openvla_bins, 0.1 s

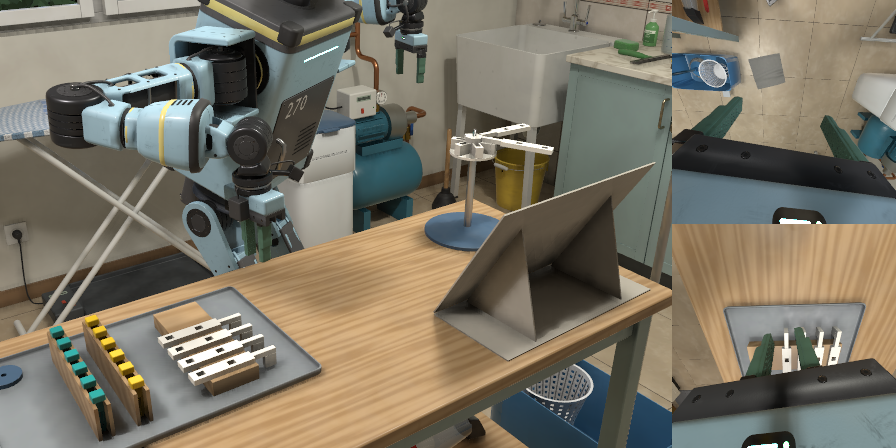R -141 49 1351, 2 91 42, 72 28 -64, 30. L 216 -438 2194, 1 91 42, -41 -38 83, 110. Base. Camera 770, 0 -91 -42

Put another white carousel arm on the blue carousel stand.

116 143 125 128 137 134 69 128 128 128 128 128 128 255 128 128 128
